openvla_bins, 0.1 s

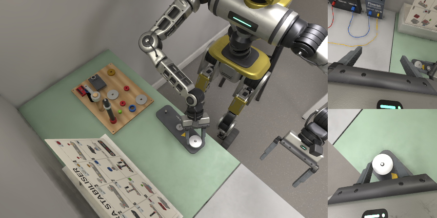R 138 136 1036, 8 87 48, -99 13 -8, 57. L 371 195 762, -49 78 39, -70 -62 36, 110. Base. Camera 1004, 1 -49 -87

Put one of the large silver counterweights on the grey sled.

128 131 133 128 128 128 107 128 128 128 128 128 128 255 128 128 128
